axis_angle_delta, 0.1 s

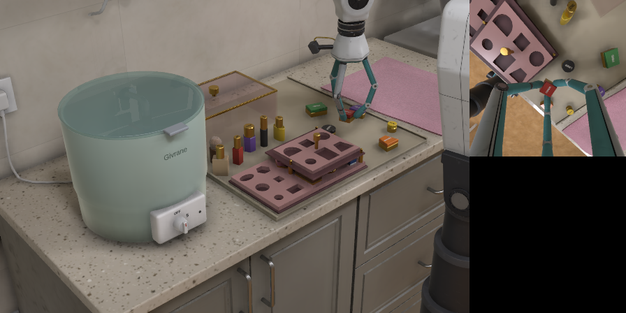R 412 -214 100, -1 0 -100, 16 -99 0, 25, tips 0 -17 197, 17 10 199, -18 10 199. Base. Camera -387 1062 879, 58 -63 -51, -75 -66 -4

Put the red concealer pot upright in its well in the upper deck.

position: 0.2 0.6 1.3; rotation: -0.04 0.02 -1.00 12.0; gripper: 1.1; thumb: 0.0 0.9 -0.3; index: -2.0 -0.8 -0.7; middle: 1.8 -0.7 -0.6
base: 0.0 0.0 0.0
